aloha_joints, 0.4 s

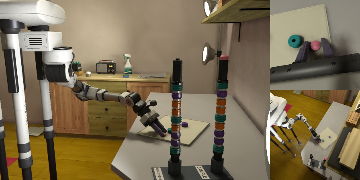R joints -88 64 106 126 134 47 -19, 725 29 27, 66 -34 -67, -45 -89 1, 36. Torso joints 671. Base. Camera 583 -1172 499, 0 98 -21, 100 -1 -1
[-1.534, 1.114, 1.852, 2.197, 2.342, 0.822, -0.339, 0.32, 0.671, 0.000, 0.000, 0.000]

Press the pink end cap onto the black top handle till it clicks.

[-1.532, 1.119, 1.845, 2.202, 2.337, 0.828, -0.342, 0.00, 0.672, 0.000, 0.000, 0.000]
